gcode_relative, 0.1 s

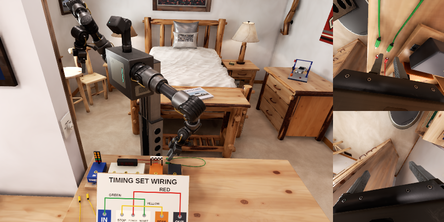R 331 -93 1381, 6 -28 -96, 13 95 -27, 110. L 45 470 880, 37 -23 -90, 53 85 0, 30. Base. Camera 658 1229 1796, -53 -68 -51, -80 60 2

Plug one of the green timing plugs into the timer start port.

T2 G91 G1 X0.9 Y-0.8 Z-3.9 A0.0 B0.0 C-0.5 S33.3
